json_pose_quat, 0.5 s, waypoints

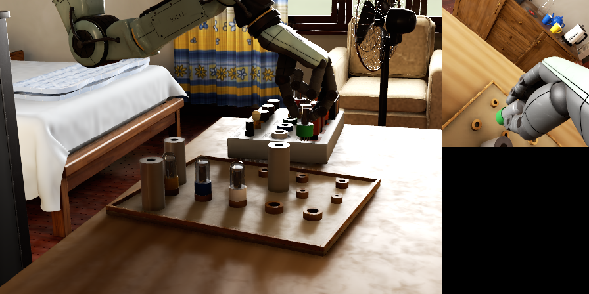R 700 -85 156, 1 0 -100, 100 2 1, 17, tips 20 38 148, 31 74 150, 7 75 149, -13 51 68. Camera 911 -1252 433, -29 91 -28, 95 30 -2
{"arm": {"position": [0.700, -0.085, 0.156], "rotation": [0.004, 0.699, 0.715, 0.001], "gripper": 0.017, "thumb": [0.020, 0.038, 0.148], "index": [0.031, 0.074, 0.150], "middle": [0.007, 0.075, 0.149], "ring": [-0.013, 0.051, 0.068]}}

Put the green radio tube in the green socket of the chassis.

{"arm": {"position": [0.665, 0.034, 0.174], "rotation": [-0.002, 0.578, 0.816, 0.003], "gripper": 0.002, "thumb": [0.023, 0.067, 0.137], "index": [0.028, 0.060, 0.145], "middle": [0.007, 0.062, 0.144]}}
